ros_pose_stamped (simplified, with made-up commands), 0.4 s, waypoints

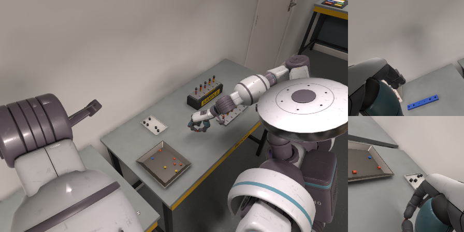R 543 -257 68, 9 3 -100, 93 35 9, 0, tips 24 44 133, 28 70 136, 9 55 84. L 502 515 675, 0 0 -100, -100 0 0, 119, tips 21 14 152, 30 -130 154, 6 -130 154. Base. Camera 100 610 1130, 41 -59 -70, -83 -56 -2
right_pose: {position: {x: 0.5431, y: -0.2569, z: 0.0682}, orientation: {x: 0.570, y: 0.821, z: 0.038, w: 0.028}}
right_gripper: {position: 0.0000}
right_thumb: {thumb_x: 0.0241, thumb_y: 0.0440, thumb_z: 0.1335}
right_index: {index_x: 0.0276, index_y: 0.0697, index_z: 0.1364}
right_middle: {middle_x: 0.0087, middle_y: 0.0546, middle_z: 0.0843}
left_pose: {position: {x: 0.5019, y: 0.5152, z: 0.6746}, orientation: {x: -0.707, y: 0.707, z: -0.002, w: 0.000}}
left_gripper: {position: 0.1190}
left_thumb: {thumb_x: 0.0214, thumb_y: 0.0135, thumb_z: 0.1519}
left_index: {index_x: 0.0299, index_y: -0.1296, index_z: 0.1536}
left_middle: {middle_x: 0.0057, middle_y: -0.1301, middle_z: 0.1545}
base: {forward: 0.0000, left: 0.0000, turn_left: 0.000}

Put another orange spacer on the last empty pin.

right_pose: {position: {x: 0.5298, y: -0.3567, z: 0.0748}, orientation: {x: 0.640, y: 0.766, z: 0.037, w: 0.029}}
right_gripper: {position: 0.0004}
right_thumb: {thumb_x: 0.0249, thumb_y: 0.0470, thumb_z: 0.1323}
right_index: {index_x: 0.0281, index_y: 0.0669, index_z: 0.1351}
right_middle: {middle_x: 0.0087, middle_y: 0.0546, middle_z: 0.0852}
left_pose: {position: {x: 0.5020, y: 0.5153, z: 0.6746}, orientation: {x: -0.707, y: 0.707, z: 0.000, w: 0.000}}
base: {forward: -0.0002, left: -0.0001, turn_left: 0.000}
